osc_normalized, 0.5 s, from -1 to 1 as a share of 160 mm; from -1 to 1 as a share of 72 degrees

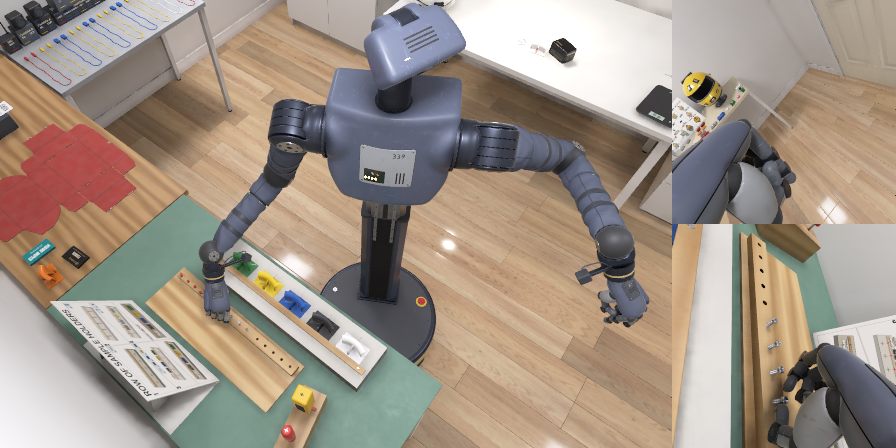R 316 -466 31, 9 -19 -98, 90 44 0, 6, tips 17 31 106, 18 62 107, 6 43 74, -10 41 65, -21 39 59. L 302 566 343, 1 0 -100, -75 -67 0, 0, tips 21 -44 80, 18 -47 124, 6 -44 74, -10 -40 66, -22 -38 60. Base. Camera 836 36 1444, -53 -12 -84, -17 98 -3

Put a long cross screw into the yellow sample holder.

[-0.002, 0.000, -0.030, 0.000, 0.000, 0.000, 0.98, 0.000, 0.029, 0.000, 0.000, -0.025, 0.000, 0.000, 0.000, 0.000, 0.000, 0.000, 0.000, 0.000, 0.000, 0.000, 0.000, 0.000, 0.000, 0.000, 0.000, 0.000, 1.00, 0.000, 0.000, 0.000, 0.000, 0.000, 0.000, 0.000, 0.000, 0.000, 0.000, 0.000, 0.000, 0.000, 0.000, 0.000, 0.000, 0.000, 0.000]
